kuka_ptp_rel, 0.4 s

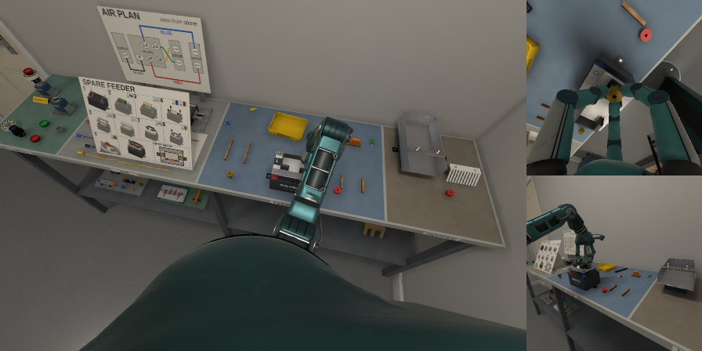R joints 32 28 87 10 -76 166, 526 -255 1009, 1 0 -100, -96 29 0, 21, tips 0 -19 152, 17 10 153, -15 9 152. Torso joints 809. Base. Camera 98 -11 1688, 51 -8 -86, -16 -99 0

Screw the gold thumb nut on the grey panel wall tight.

PTP_REL {A1 -0.30, A2 -0.30, A3 0.47, A4 -1.15, A5 0.30, A6 1.47}
GRIP(27.0)
SET_thumb({thumb_x 0.0, thumb_y -4.0, thumb_z 0.9})
SET_index({index_x 4.2, index_y 2.7, index_z 1.4})
SET_middle({middle_x -3.8, middle_y 2.7, middle_z 1.4})
